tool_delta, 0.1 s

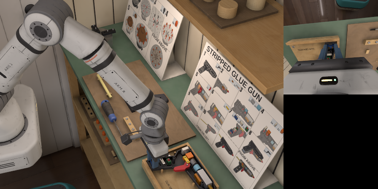R 37 977 707, 0 100 0, -42 0 91, 23. Base. Camera 1035, 0 69 72, 100 0 0

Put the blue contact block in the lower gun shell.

R500500500500500500515 B500500500
